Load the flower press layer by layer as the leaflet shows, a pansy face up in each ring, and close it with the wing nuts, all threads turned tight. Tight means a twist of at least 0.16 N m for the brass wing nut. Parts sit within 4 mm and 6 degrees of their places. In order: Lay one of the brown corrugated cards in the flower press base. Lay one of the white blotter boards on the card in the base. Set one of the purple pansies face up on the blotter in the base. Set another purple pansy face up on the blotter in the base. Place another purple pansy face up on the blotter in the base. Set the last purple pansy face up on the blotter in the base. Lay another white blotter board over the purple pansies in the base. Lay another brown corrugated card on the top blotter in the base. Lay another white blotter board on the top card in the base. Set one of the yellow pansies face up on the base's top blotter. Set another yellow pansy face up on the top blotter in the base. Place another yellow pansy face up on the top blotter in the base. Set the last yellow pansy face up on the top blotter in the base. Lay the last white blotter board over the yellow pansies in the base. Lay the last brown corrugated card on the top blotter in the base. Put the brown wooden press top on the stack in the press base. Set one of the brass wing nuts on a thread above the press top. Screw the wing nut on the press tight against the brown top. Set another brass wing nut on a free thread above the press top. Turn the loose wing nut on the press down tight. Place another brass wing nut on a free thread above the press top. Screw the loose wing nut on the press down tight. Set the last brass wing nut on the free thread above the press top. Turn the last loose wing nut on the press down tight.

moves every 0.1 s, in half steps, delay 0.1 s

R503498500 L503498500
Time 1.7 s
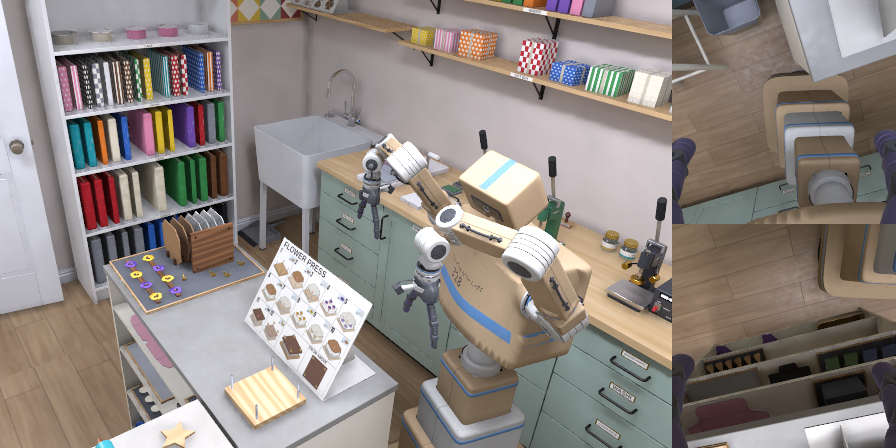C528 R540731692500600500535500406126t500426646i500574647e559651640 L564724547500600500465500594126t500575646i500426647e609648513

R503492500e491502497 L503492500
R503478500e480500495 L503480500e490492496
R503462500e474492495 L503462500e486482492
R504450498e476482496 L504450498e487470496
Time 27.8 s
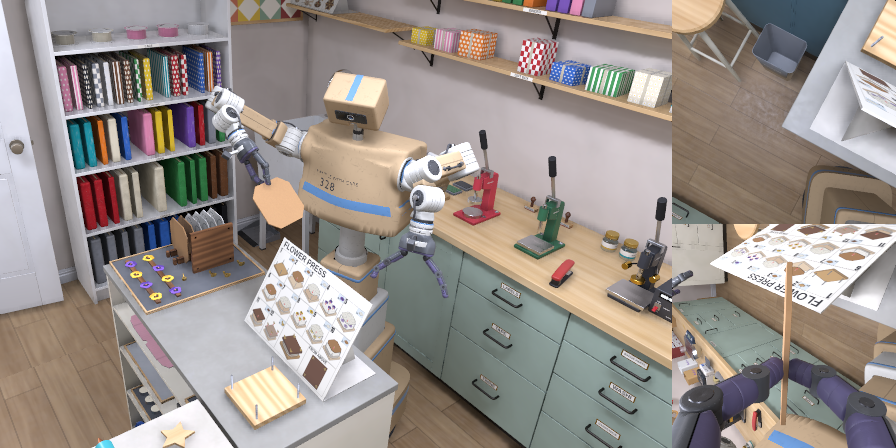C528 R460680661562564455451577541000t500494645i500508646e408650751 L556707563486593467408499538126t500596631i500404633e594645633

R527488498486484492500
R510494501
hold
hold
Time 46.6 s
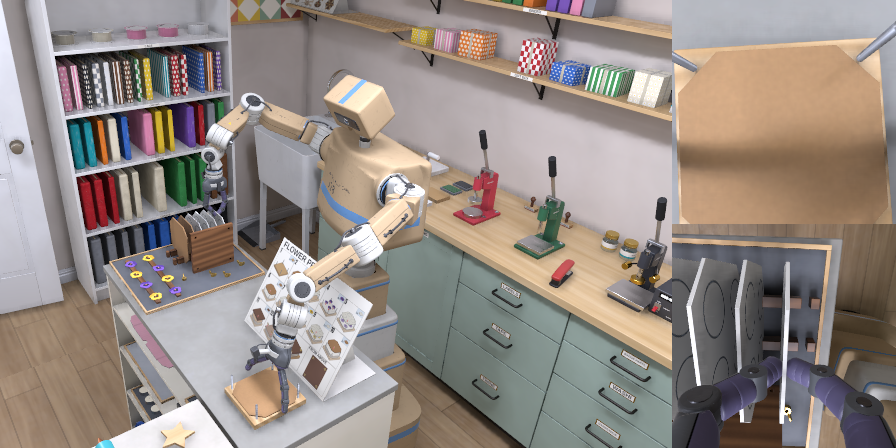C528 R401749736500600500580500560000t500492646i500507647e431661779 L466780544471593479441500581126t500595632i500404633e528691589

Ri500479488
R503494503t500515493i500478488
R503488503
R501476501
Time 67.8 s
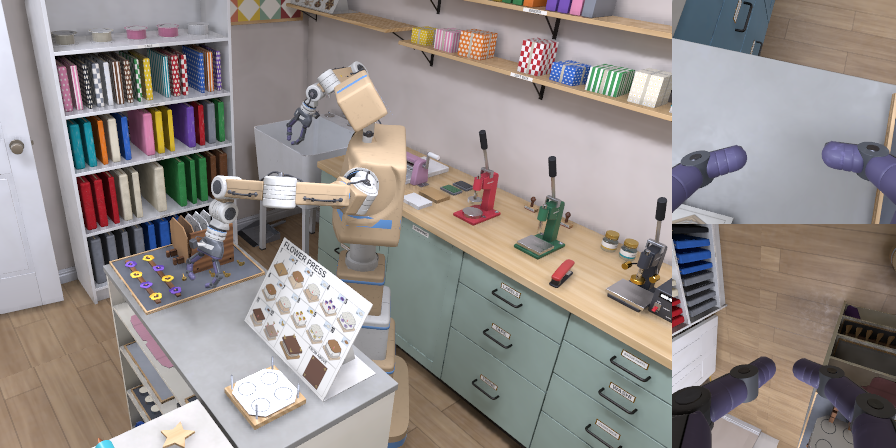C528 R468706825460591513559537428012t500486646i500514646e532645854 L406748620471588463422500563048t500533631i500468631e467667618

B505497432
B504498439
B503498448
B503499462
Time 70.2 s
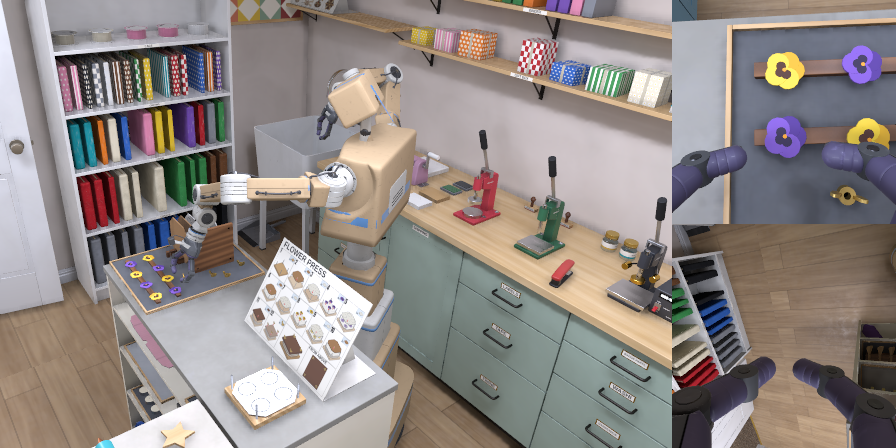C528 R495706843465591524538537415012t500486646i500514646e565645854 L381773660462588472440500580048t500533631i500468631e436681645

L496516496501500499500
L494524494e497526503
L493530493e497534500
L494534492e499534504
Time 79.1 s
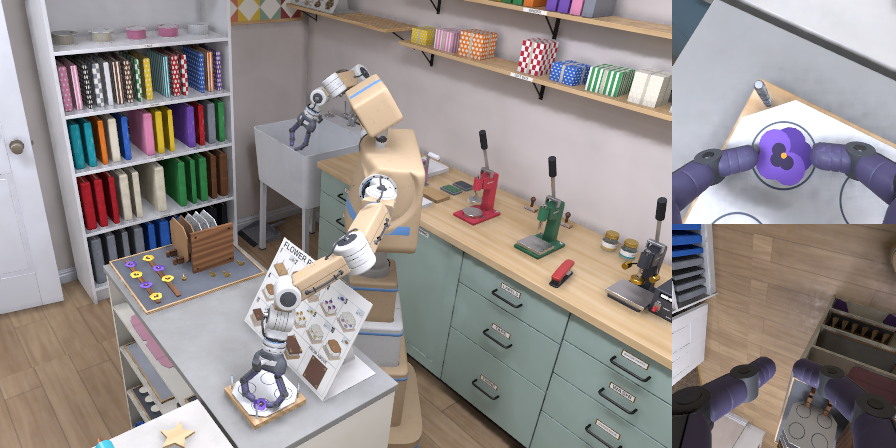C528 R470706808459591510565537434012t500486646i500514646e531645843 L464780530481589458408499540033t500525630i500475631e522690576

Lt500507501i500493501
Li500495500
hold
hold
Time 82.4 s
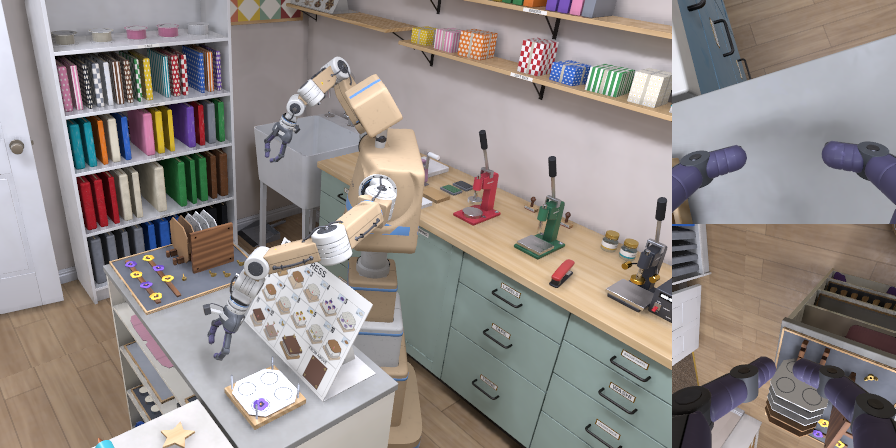C528 R448705771458590509566537434012t500486646i500514646e508631809 L426772572456588483463500593049t500533631i500468631e507687582

B505499480
R500498503 B509497464
B512496451
B515495440
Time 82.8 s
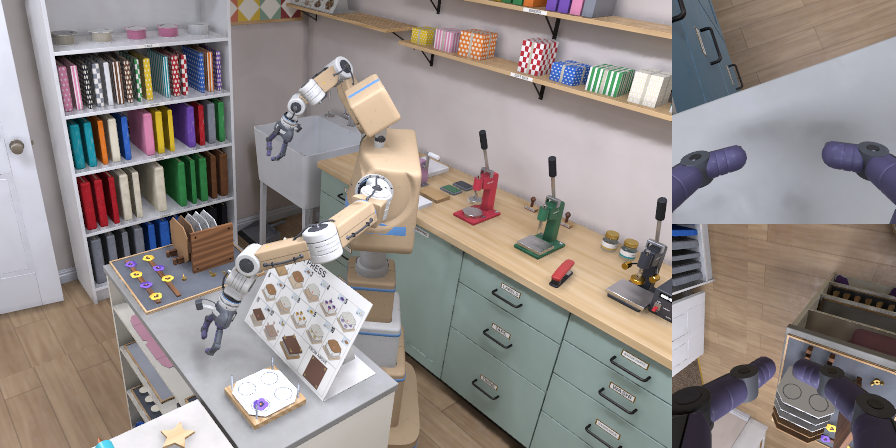C528 R450705779459590512561537430012t500486646i500514646e514631814 L413773582455588486470500595049t500533631i500468631e491687588

B517495433
B518494427
B518494425
B518494426
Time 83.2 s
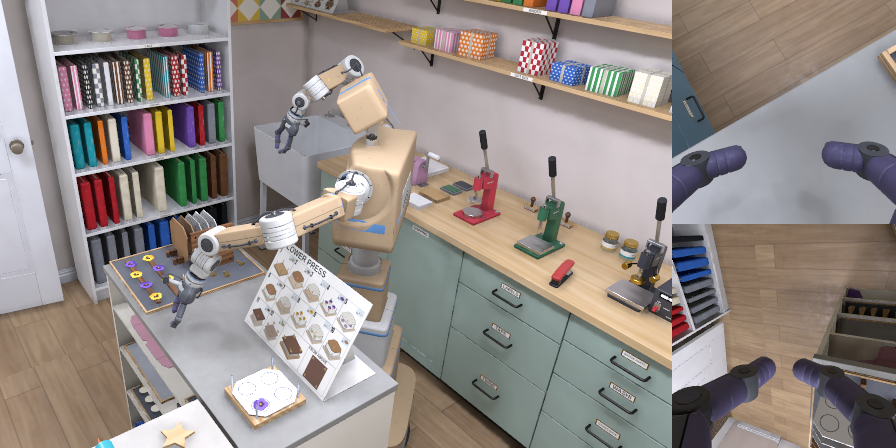C528 R456705798462590519547537420012t500486646i500514646e524631820 L386773610453588494487500599049t500533631i500468631e467687600

B518495430
B516495439
B513496449
B509497462
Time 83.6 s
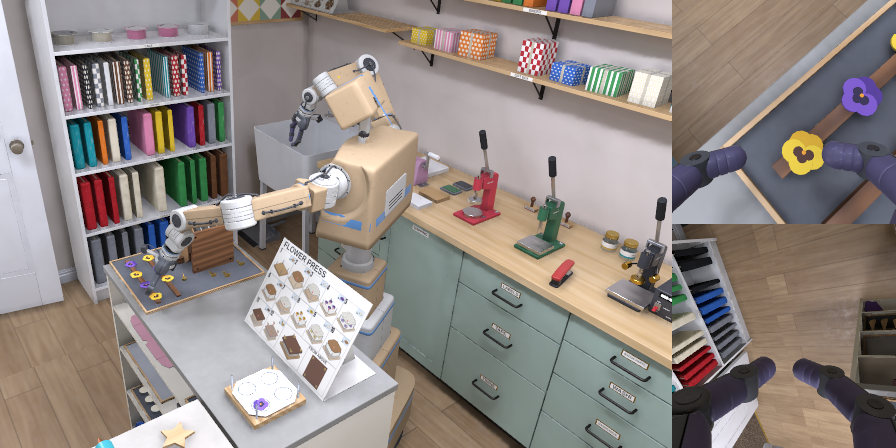C528 R469705820467590527529537412012t500486646i500514646e541631827 L359773652453588504509500600049t500533631i500468631e434687627

B506498476
hold
hold
hold
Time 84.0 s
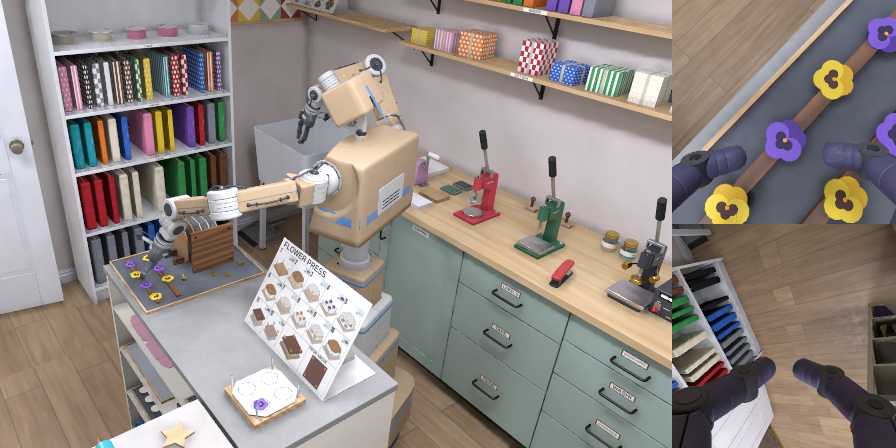C528 R474705826469590529524537410012t500486646i500514646e544630828 L354772664454588507515500599049t500533631i500468631e429687632

hold
hold
hold
hold
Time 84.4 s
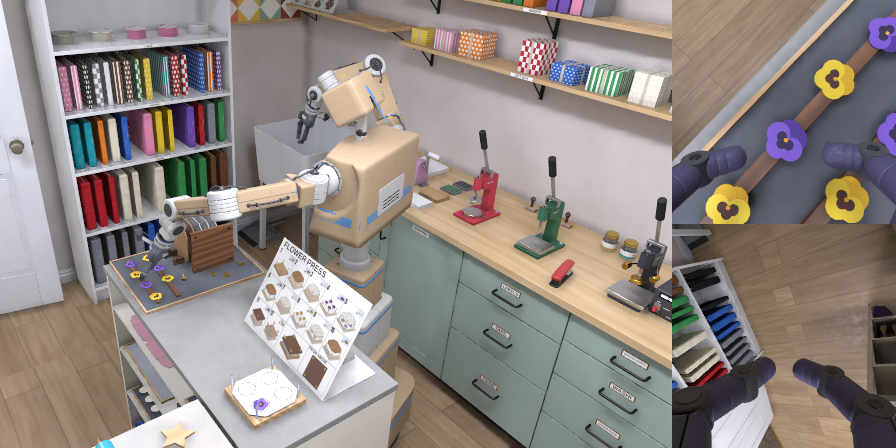C528 R474705825469590529524537410012t500486646i500514646e544631828 L354772664454588507515500599049t500533631i500468631e429687632

hold
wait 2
L503500500
L501506501
L499516501
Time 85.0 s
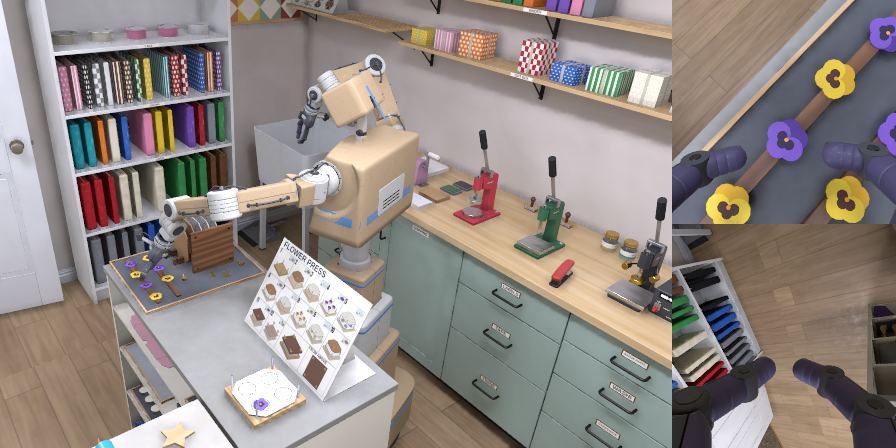C528 R473705825469590529524537410012t500486646i500514646e544631828 L354773664454588507515500599049t500533631i500468631e429687632

L496524502
L496530502
L494530503
L494526503
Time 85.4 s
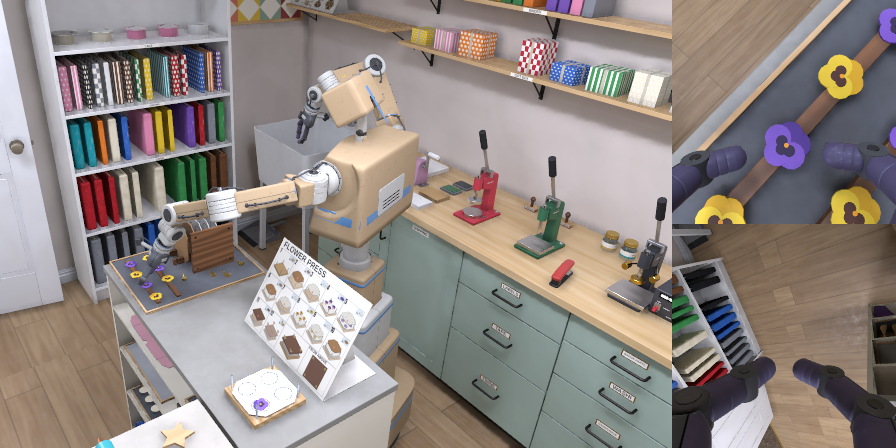C528 R473705825469590529524537410012t500486646i500514646e544631828 L353779664454588507515500599049t500533631i500468631e427690636

L499520501
L501510501
L501502501
hold
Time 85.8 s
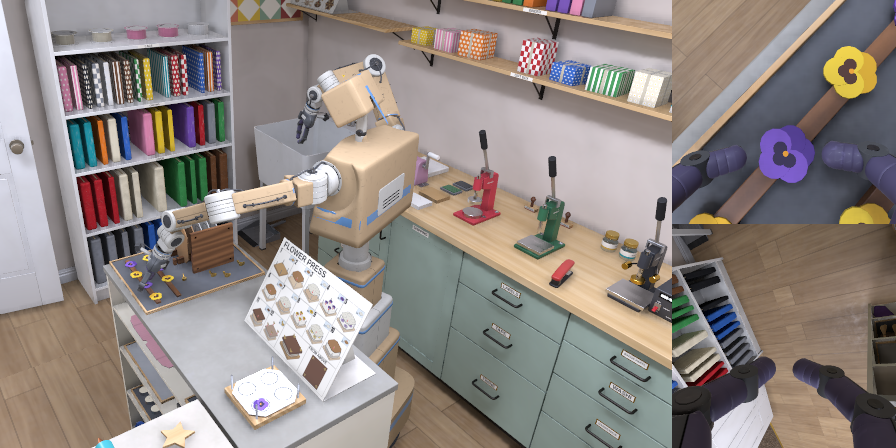C528 R473705825469590529524537410012t500486646i500514646e544631828 L352783665454588507515500599049t500533631i500468631e427692637

hold
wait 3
L503494503
hold
hold
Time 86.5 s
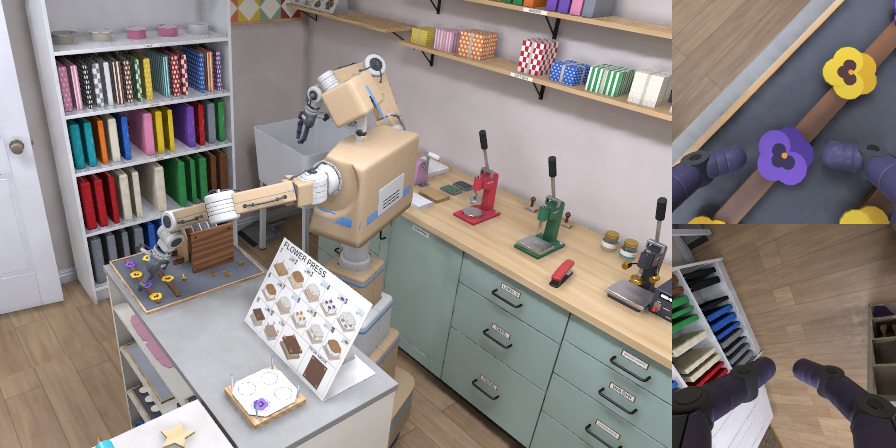C528 R473705825469590529524537410012t500486646i500514646e544631828 L352784665454588507515500599049t500533631i500468631e427692638

hold
Lt500495499i500505499
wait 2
Lt500493500i500505500
Li500505500
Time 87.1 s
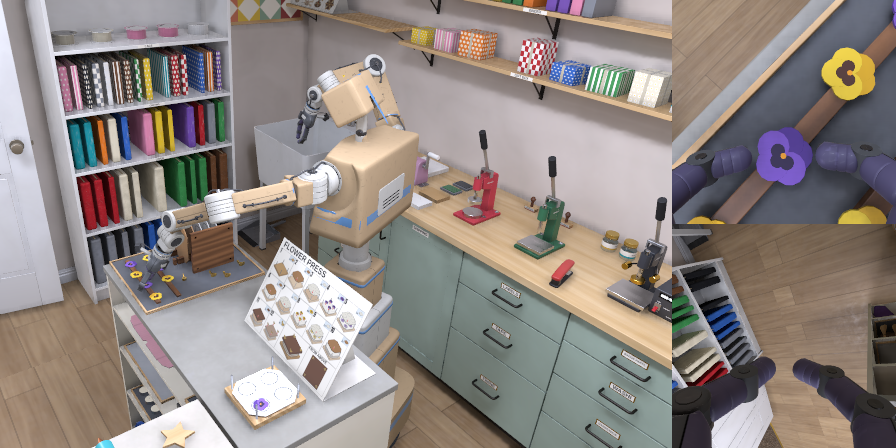C528 R473705825469590529524537410012t500486646i500514646e544631828 L352784665454588507515500599040t500529630i500472630e427692638

Li500505500
Lt500498500i500505500
Lt500502499i500503499
Lt500499498i500506497
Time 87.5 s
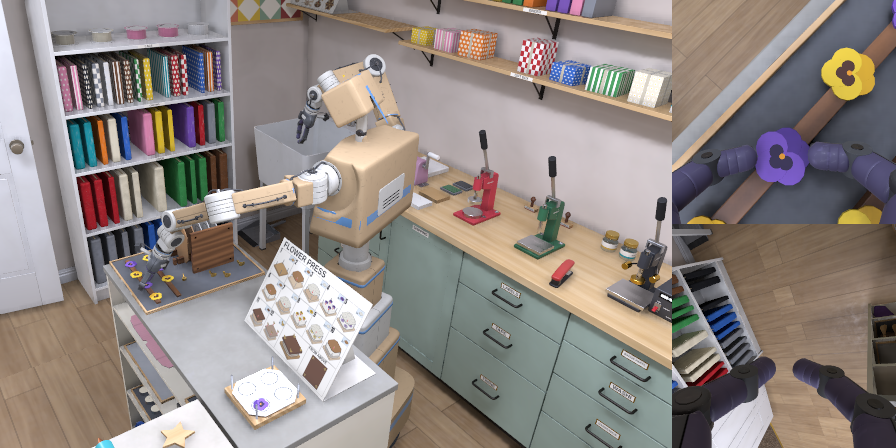C528 R474705825469590529524537410012t500486646i500514646e544631828 L352783665454588507515500599032t500524631i500475631e427692638

Li500506497
L501494501t500495499i500506498
L503490503
L511482497i500505499
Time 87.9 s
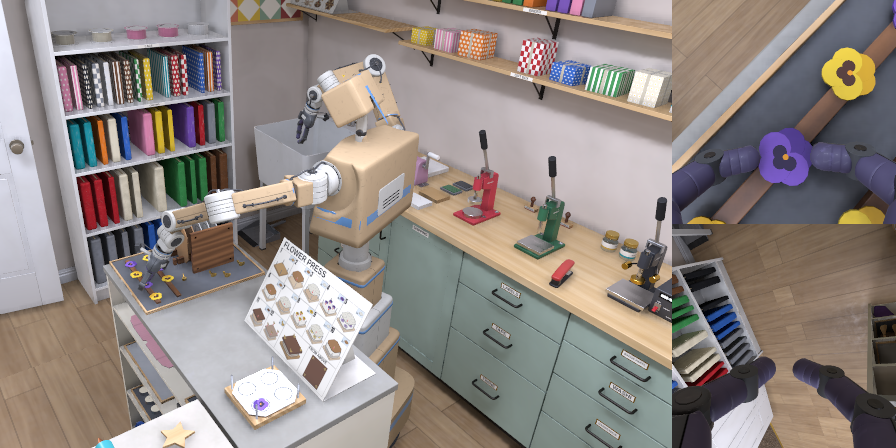C528 R473705825469590529524537410012t500486646i500514646e544631828 L352783665454588507515500599028t500524629i500479629e426692638

L524470490500498500500t500498499i500504499
L529468487500496500500t500498501i500503502
L520480491t500497501
Lt500497501i500503502
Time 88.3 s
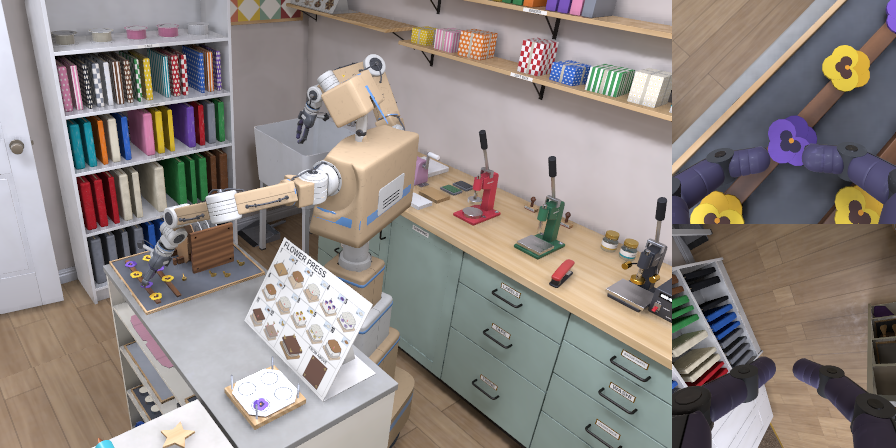C528 R474705825469590529524537410012t500486646i500514646e544631828 L356779663453588506513500599018t500519629i500484629e429689632

Lt500496501i500504501
Lt500496500i500505500
Lt500496500i500505500
Lt500496500i500505500
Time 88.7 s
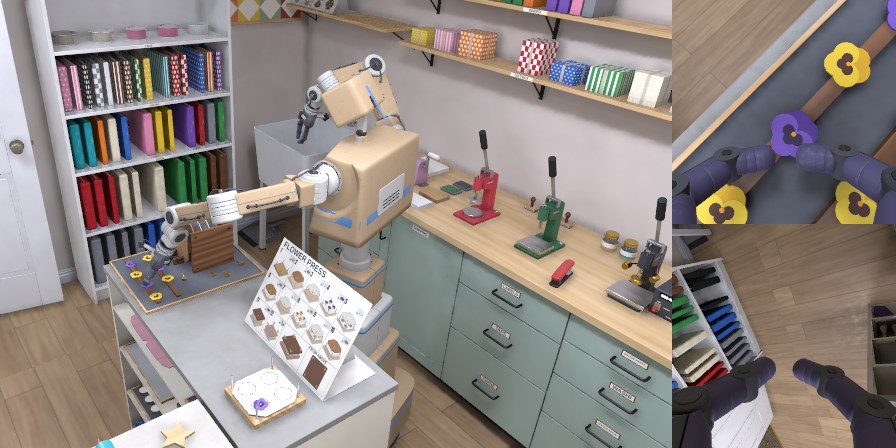C528 R473705826469590529524537410012t500486646i500514646e544631828 L355779663454588506513500599011t500515630i500487631e429689632

Lt500496500i500505500
Lt500496500i500505500
L503496500t500503500i500496500
Lt500516500i500481500
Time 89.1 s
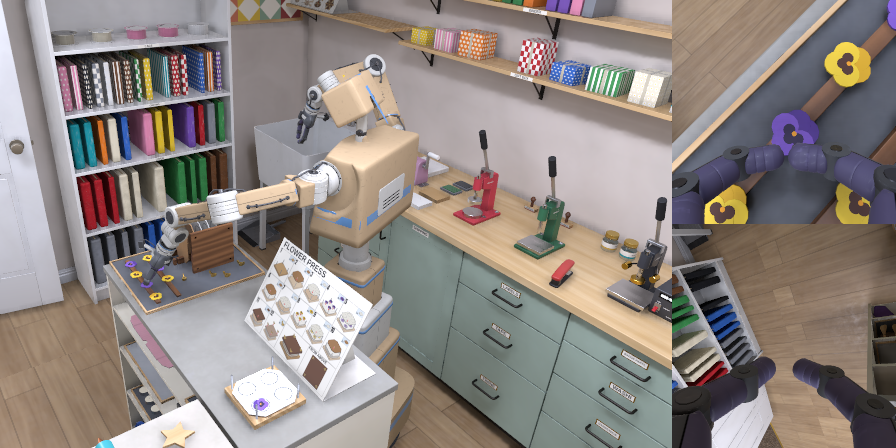C528 R474705825469590529524537410012t500486646i500514646e544631828 L356779663454588506513500599001t500511630i500493631e429689632

Lt500522501i500474501
hold
Lt500509500i500488500
hold
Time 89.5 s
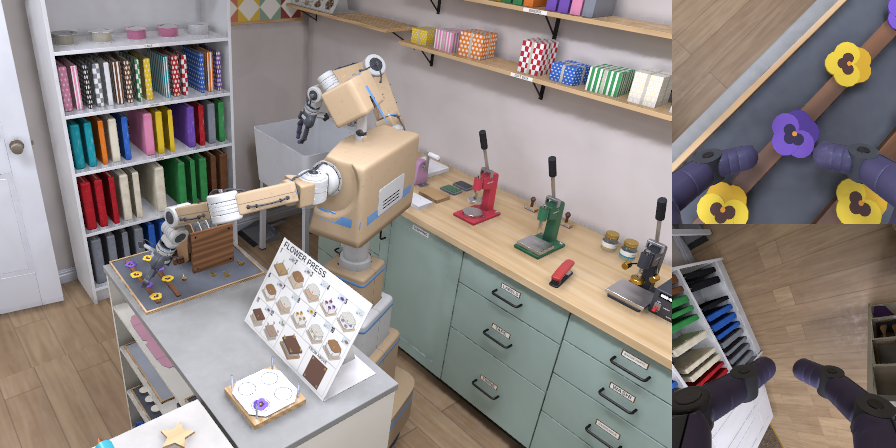C528 R473705825469590529524537410012t500486646i500514646e544631828 L356779663454588506513500599044t500531631i500470632e429689632

hold
L500498503
L497500506
L493506510500502500500
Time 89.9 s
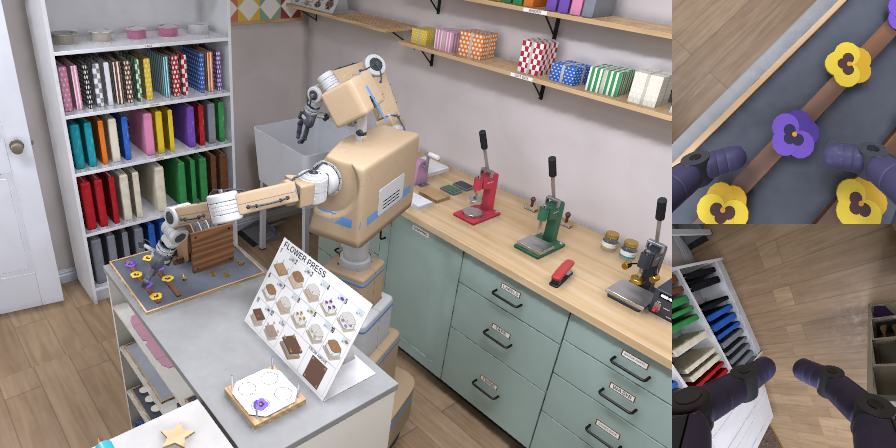C528 R474705825469590529524537410012t500486646i500514646e544631828 L355779663454588506513500599049t500533631i500467631e429690633

L489512512
L490516510500502500500
L494514506
L497510503
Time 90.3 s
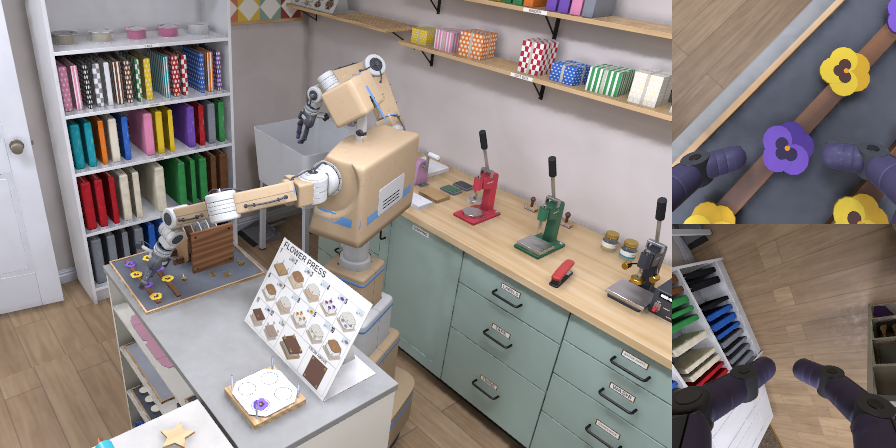C528 R473705826469590529524537410012t500486646i500514646e544631828 L353782665454589507515500599049t500533631i500467631e427692637

L500504500
L503500500
hold
hold
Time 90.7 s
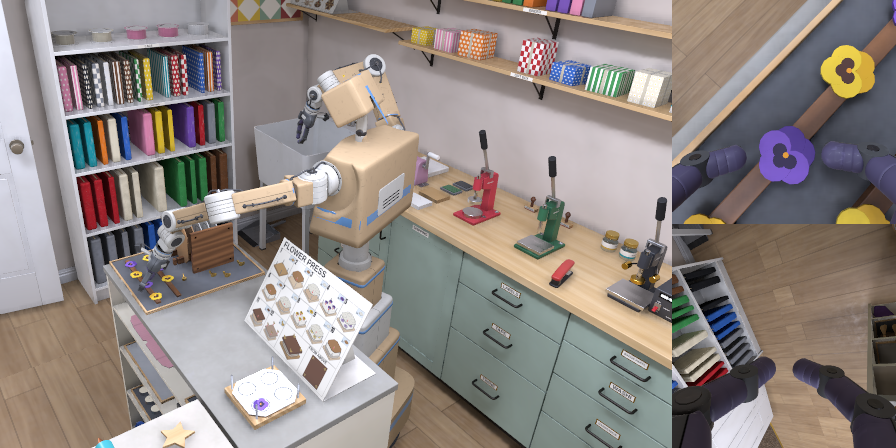C528 R473705825469590529524537410012t500486646i500514646e544631828 L352784665454588507514500599049t500533631i500467631e427692638

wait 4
L503496500
hold
hold
Lt500497499i500504499
Lt500495499i500505499
Lt500496500
Lt500493500i500505500
Lt500494500i500505500
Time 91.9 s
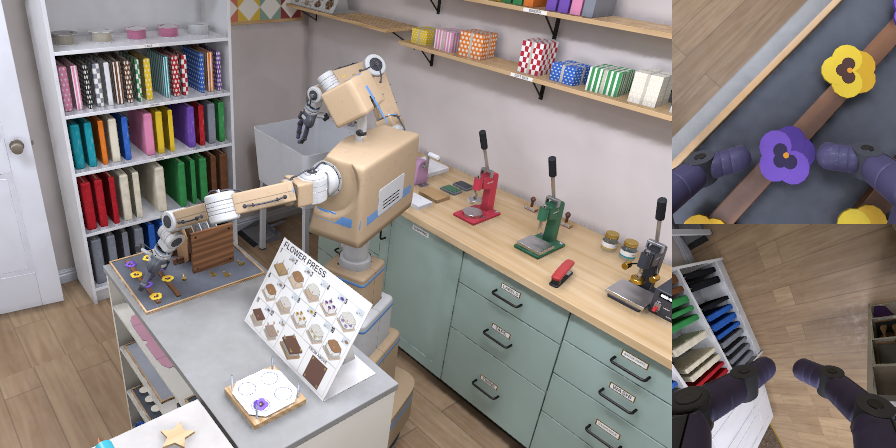C528 R473705825469590529524537410012t500486646i500514646e544631828 L352784665454588507514500599041t500529630i500471631e427692638

Li500505500
Li500505500
Lt500503500i500501500
Lt500500499i500504498
Lt500498498i500506497
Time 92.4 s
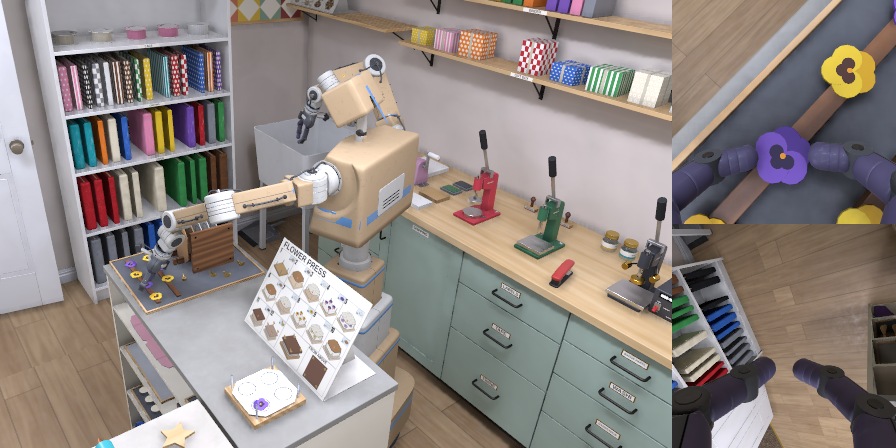C528 R474705825469590529524537410012t500486646i500514646e544631828 L352784665454588507514500599032t500525630i500476631e427692638

Lt500496499i500507498
hold
hold
L503492500i500507497
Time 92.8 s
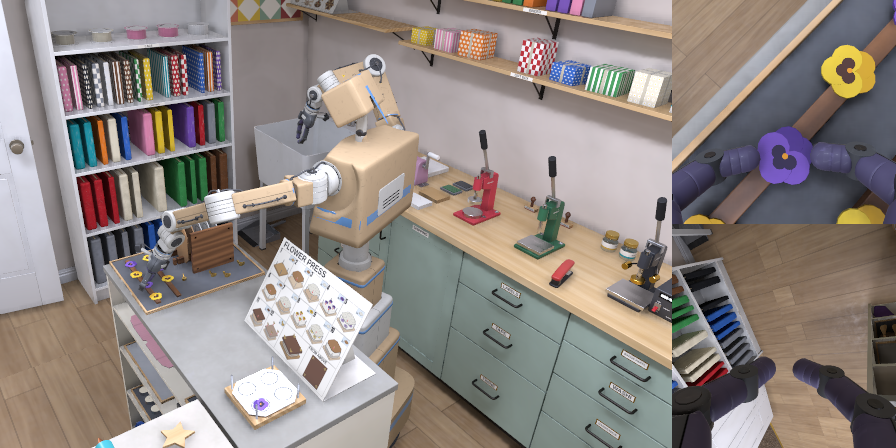C528 R473705825469590529524537410012t500486646i500514646e544631828 L352784665454588507514500599032t500525630i500477631e427692638

L504488498
L514478494
L528468488499498501500
L552456475500494500500
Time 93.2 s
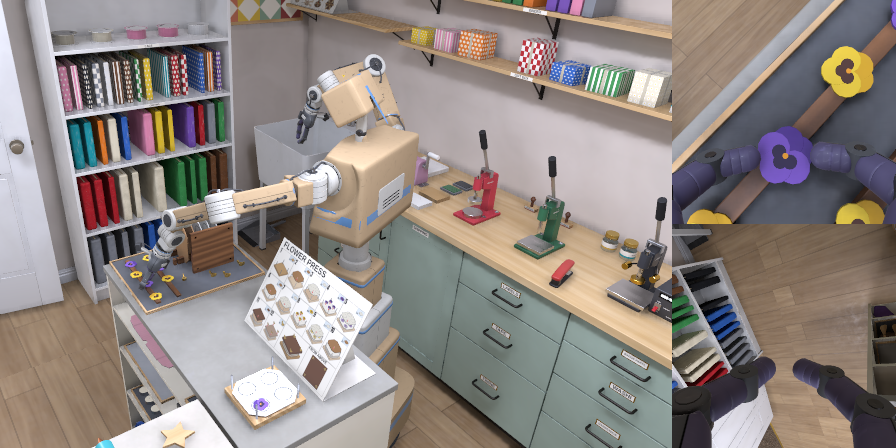C528 R473705825469590529524537410012t500486646i500514646e544631828 L353782665454588507514500599032t500525630i500477631e427691636

L576448459500490500500
L595444447500486500500
L605444443500486497500
L602446446500486497500
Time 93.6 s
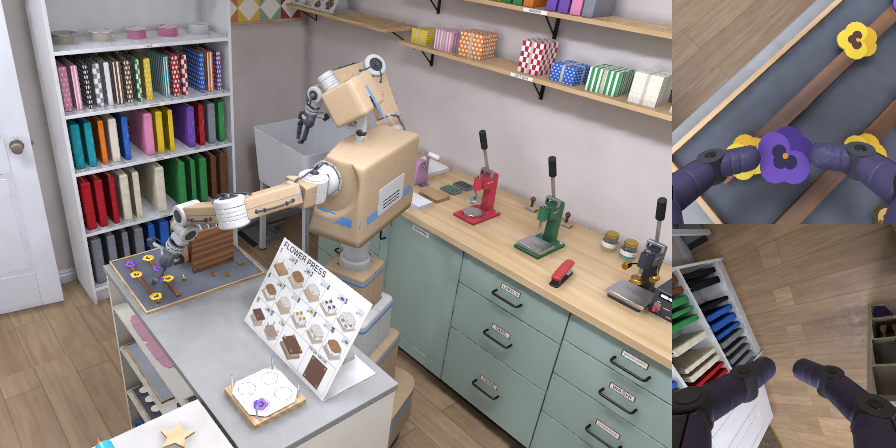C528 R474705825469590529524537410012t500486646i500514646e544631828 L367772656453588504508500600032t500526630i500477631e438688620

L591454451499488499500
L566466463499490499500
L542478476
L521488490
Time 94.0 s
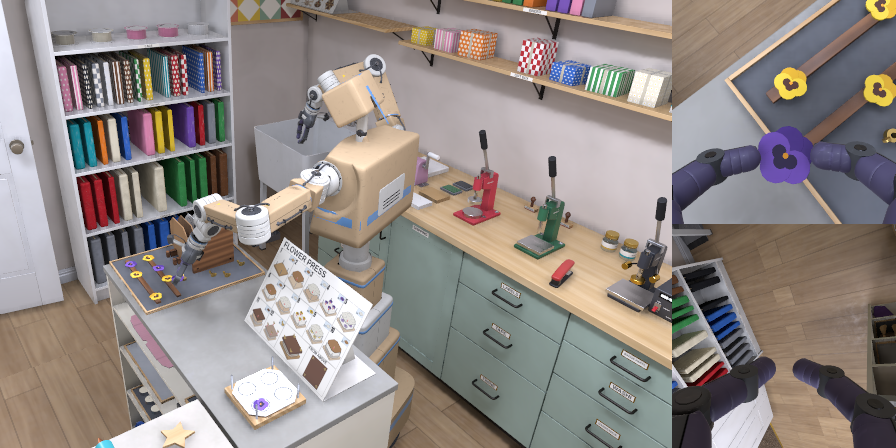C528 R474705825469590529524537410012t500486646i500514646e544631828 L385763646452588500499500600032t500526630i500477631e454690608

hold
hold
L503496500500498500500
hold
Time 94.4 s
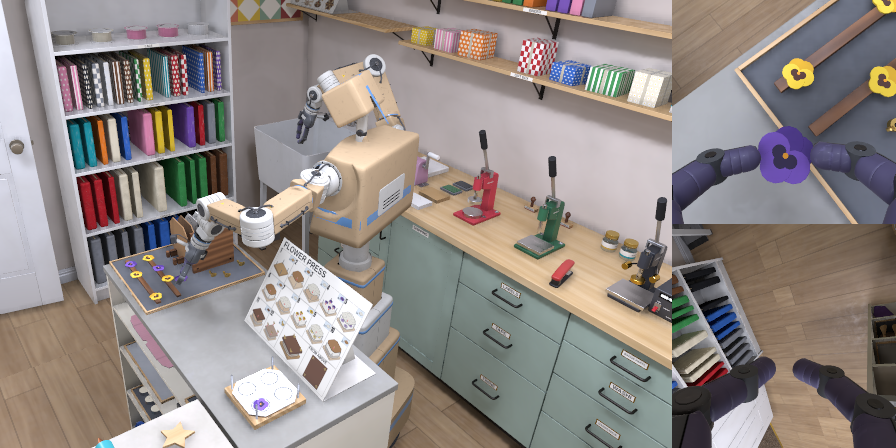C528 R473705825469590529524537410012t500486646i500514646e544631828 L387762644453588499498500600032t500526630i500477631e456690606

hold
hold
B494502504
B481505512
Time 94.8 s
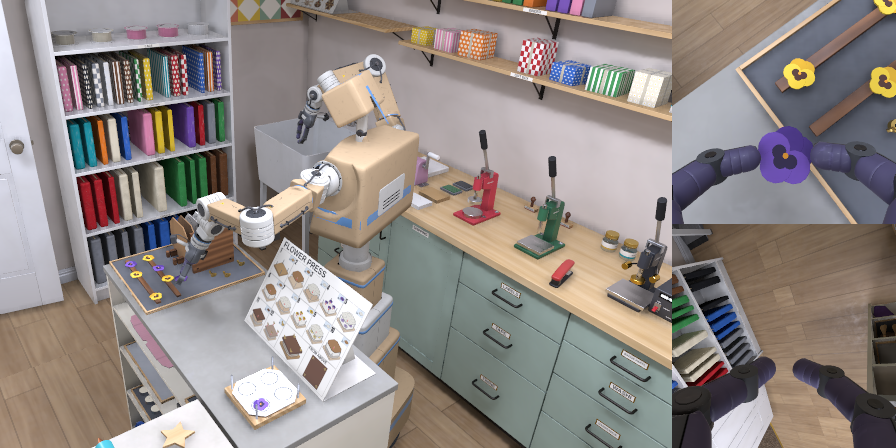C528 R473705825469590529524537410012t500486646i500514646e544631828 L388762644453588499497500600032t500526630i500477631e456690606

B467508521
B455511529
B446513534
B443514536
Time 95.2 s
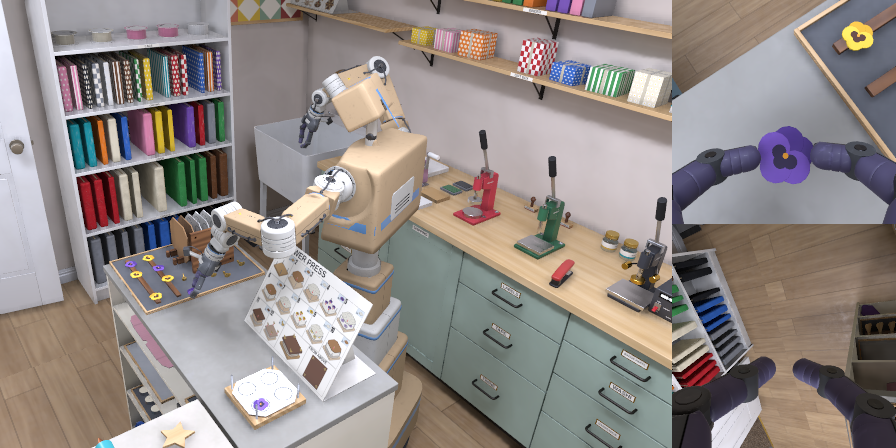C528 R478705809467590527530537412012t500486646i500514646e548630819 L405762623453588495491500600032t500526630i500477631e472690592

B446513535
B455511529
B466509522
Lt500495497i500506498 B481505513
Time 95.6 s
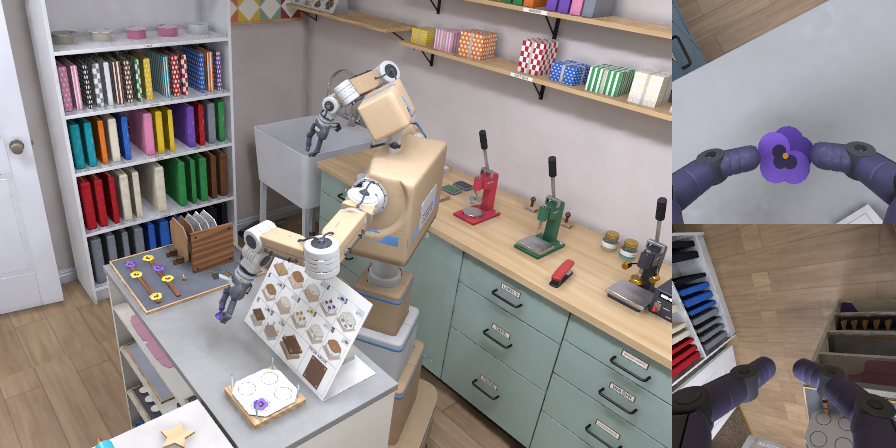C528 R486705788464590524538537415012t500486646i500514646e554631804 L430762596454588491481500598032t500526630i500477631e500690572

B491504506
B488508508
B479514516
L510498493 B470520524
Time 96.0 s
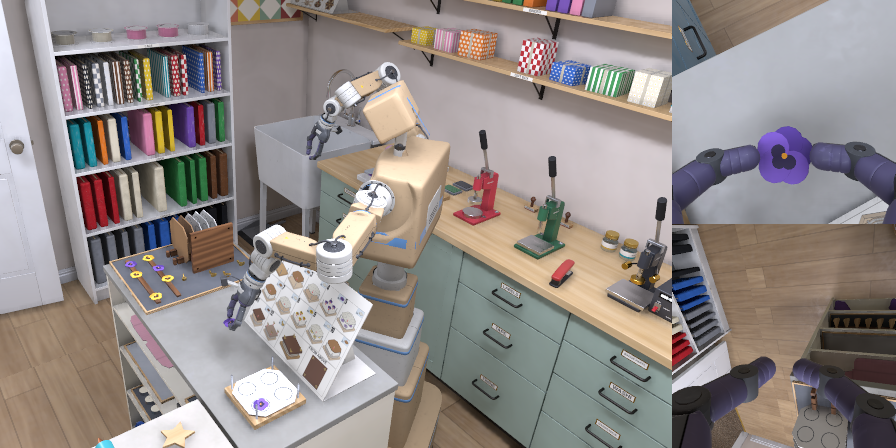C528 R486706783464591522540536416012t500486646i500514646e556631798 L436762589455589489479501598032t500525630i500476631e509690565

B462525529
B457527531
B456527532
B459526531
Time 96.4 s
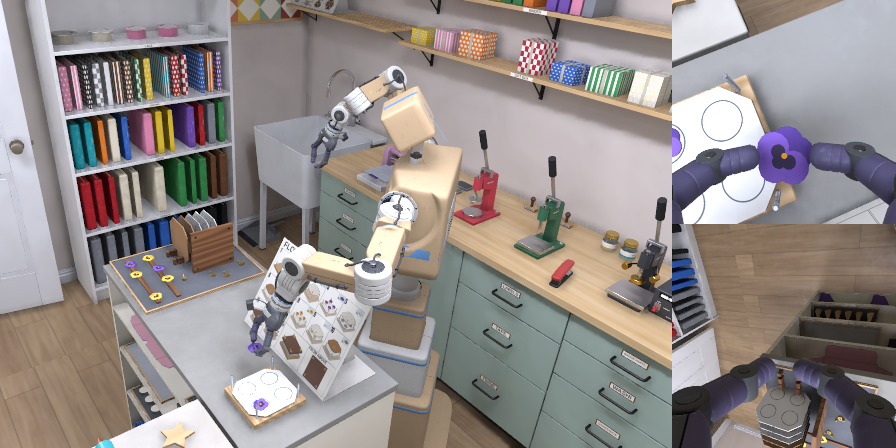C528 R493705755462590519548537421012t500486646i500514646e560630778 L462762557455588486469500595032t500525630i500476631e538690541

B465523527
B475517519
B484510512
hold
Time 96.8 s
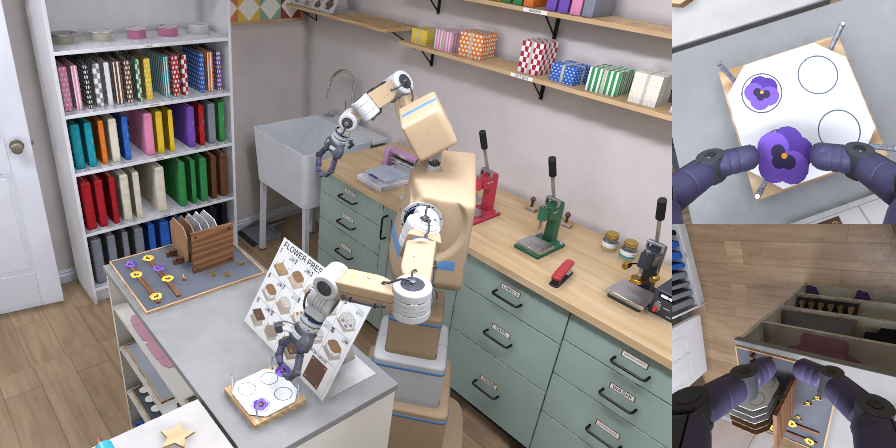C528 R497705740461590517553537424012t500486646i500514646e562631768 L478762541456588483464500593032t500525630i500476631e553690530

hold
hold
hold
hold
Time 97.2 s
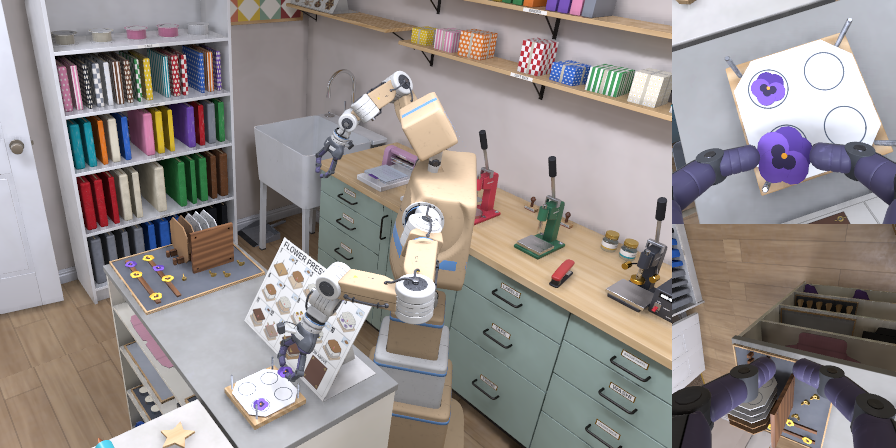C528 R497705741461591516553537424012t500486646i500514646e562631767 L478762541457588483463500593032t500525630i500476631e555690528

hold
hold
hold
hold
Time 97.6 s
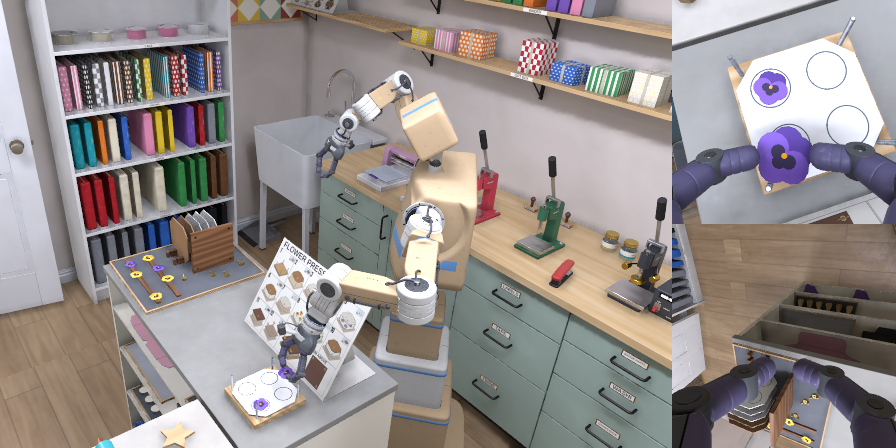C528 R497705740461590516553537424012t500486646i500514646e563631766 L479762541456588483463500593032t500525630i500476631e556690528

hold
hold
hold
hold
hold
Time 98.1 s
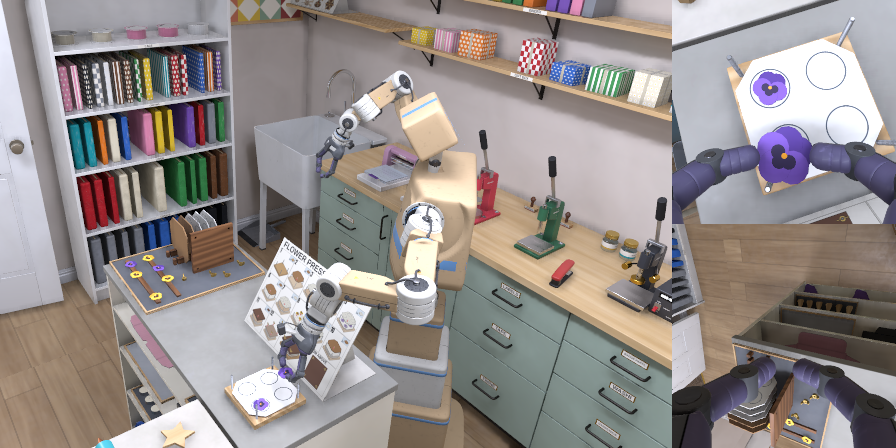C528 R497705740461590516553537424012t500486646i500514646e563631767 L479762541457588483463500593032t500525630i500476631e556690528

hold
L501500501
L501504501
L500512503
L500520503
L501530501t500496499i500507496
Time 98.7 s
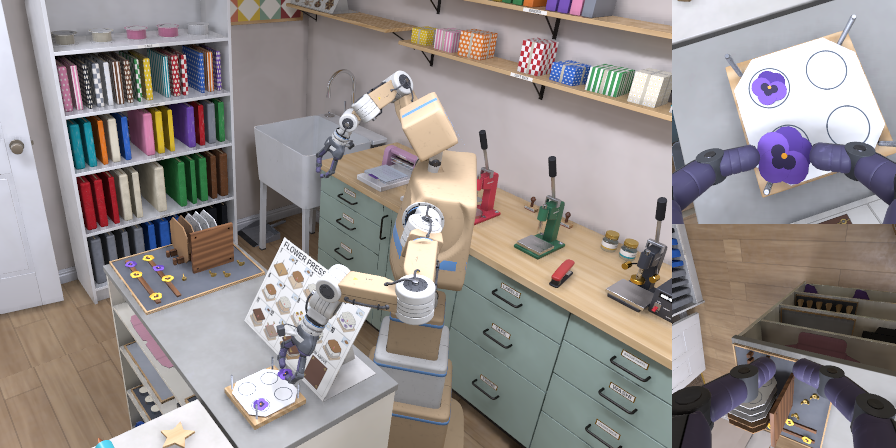C528 R497705740461590516553537424012t500486646i500514646e563631767 L478764541456588483463500593032t500525630i500476631e555690528

L501534501
L500536503
L500536503
L500534503
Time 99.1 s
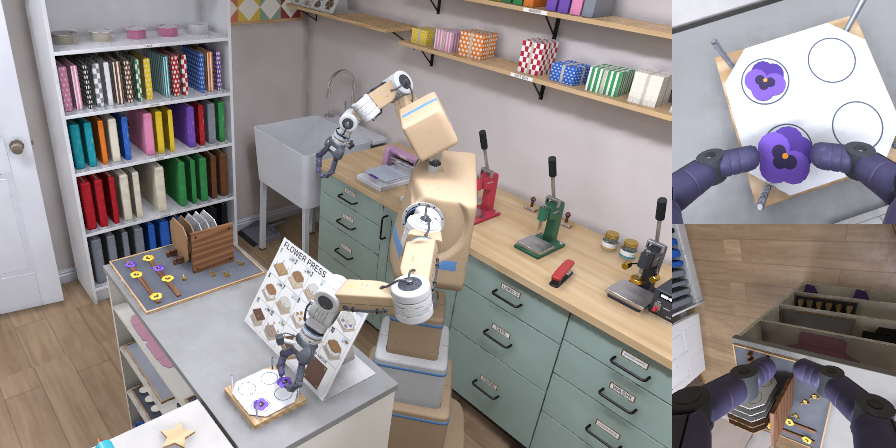C528 R497705740461590516553537424012t500486646i500514646e563631767 L478772541457588483463500593032t500525630i500477630e553690529

L500532503
L501524501
L501516501
L503508503
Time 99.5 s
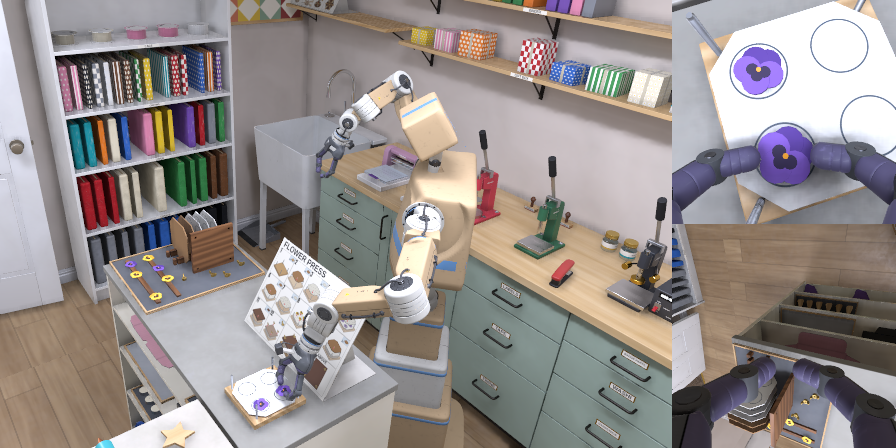C528 R497705740461590516553537424012t500486646i500514646e563631767 L477779541457588483463500593032t500526630i500477630e551690529

hold
L501498501
hold
hold
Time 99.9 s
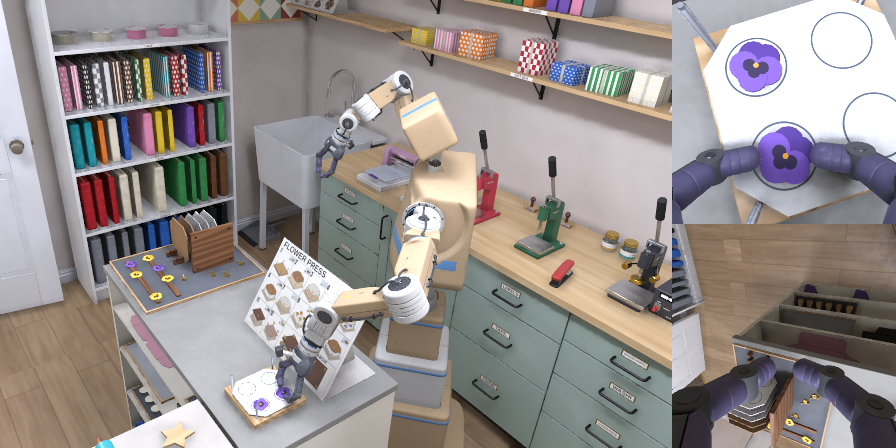C528 R497705740461590516553537424012t500486646i500514646e563631767 L477780541457588483463500593032t500526630i500477630e550691530

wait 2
Lt500498499i500503499
Lt500501500i500501500
Lt500502500i500498500
Lt500505500i500495500
Lt500507501i500491501
Li500492501
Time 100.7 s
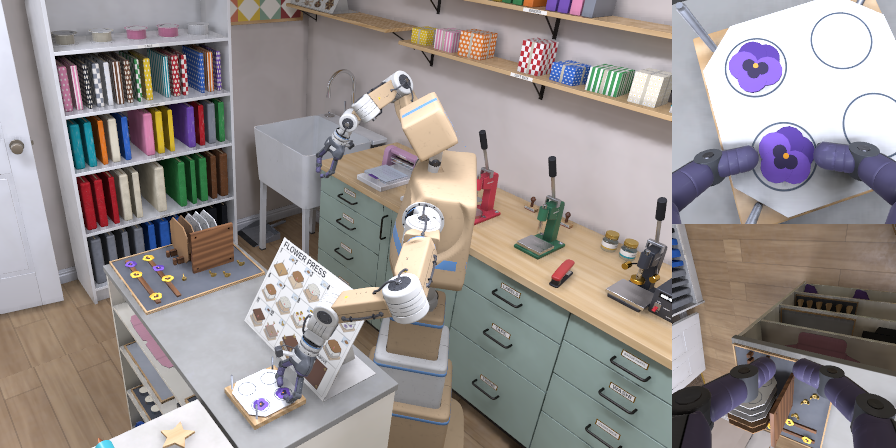C528 R497705740461590516553537424012t500486646i500514646e563631767 L477780541457588483463500593037t500529630i500474630e550691530

Lt500503500
hold
hold
L503494503
L502486504
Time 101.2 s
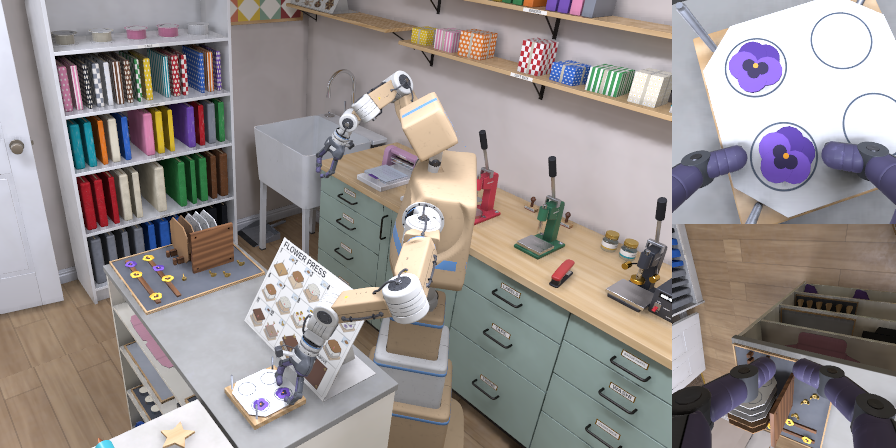C528 R497705740461590516553537424012t500486646i500514646e563631767 L477780541457588483463500593048t500533631i500468631e550691530

L496474507501498499500
L486460517503492497500
L471444533503486497500
L456434552503480494500
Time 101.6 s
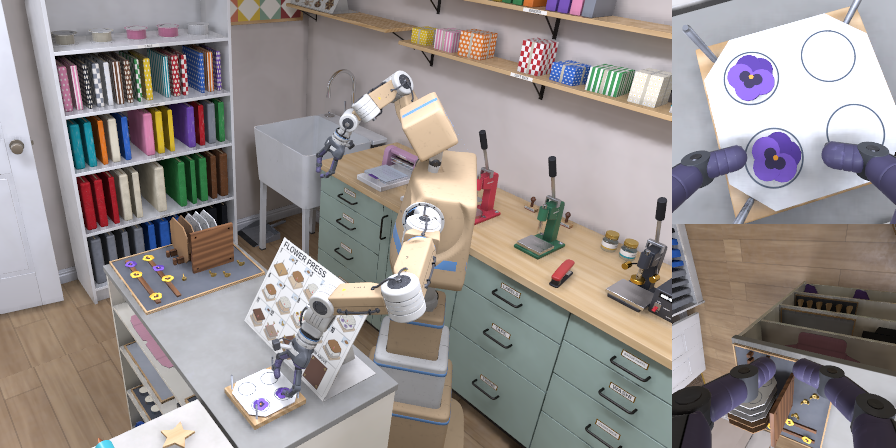C528 R497705740461590516553537424012t500486646i500514646e563631767 L475775543458589482460499592048t500533631i500468631e549690530

L441426568505474491500
L431422578507468490500e371450571
L428422581505466489500e372432590
L432426576503468491500e392418601
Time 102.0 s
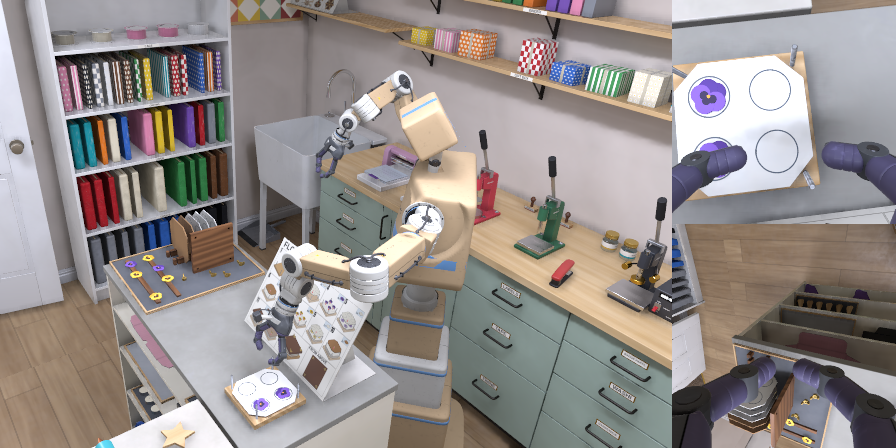C528 R497705740461590516553537424012t500486646i500514646e562631767 L462760557467592479443498582048t500533631i500468631e529684539

L443436565501472493500e419424599
L459448546501480496500e445442583
L474464530500488497500
L486480517501492499500
